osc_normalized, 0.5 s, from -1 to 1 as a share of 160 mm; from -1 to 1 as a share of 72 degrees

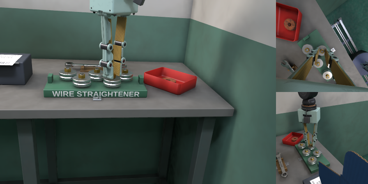R 845 421 78, 0 0 -100, -67 -74 0, 27. Camera 789 -317 307, 17 91 -37, 99 -16 7

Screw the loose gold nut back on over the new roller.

[0.000, 0.000, 0.000, 0.000, 0.000, 0.299, 0.81]
